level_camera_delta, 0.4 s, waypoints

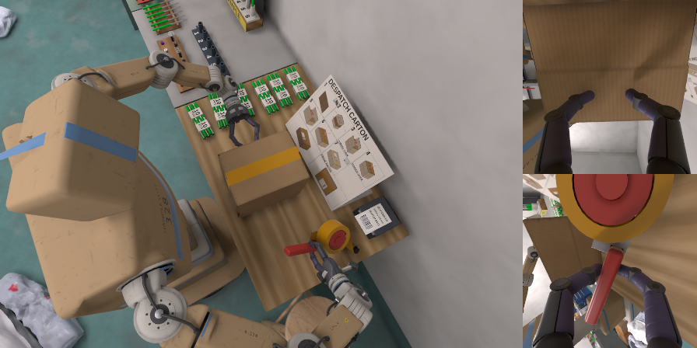R 210 1008 116, -33 64 70, 13 76 -64, 16, tips 0 -17 146, 0 16 145. L -7 999 504, 39 17 -91, 92 0 39, 45, tips 0 31 146, 0 -30 147. Base. Camera 1133, 4 94 35, 100 -4 0

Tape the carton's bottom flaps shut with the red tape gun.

R477541490477483471485t500531483i500453465 L500500500500500500499t500500501i500500500 B500500500
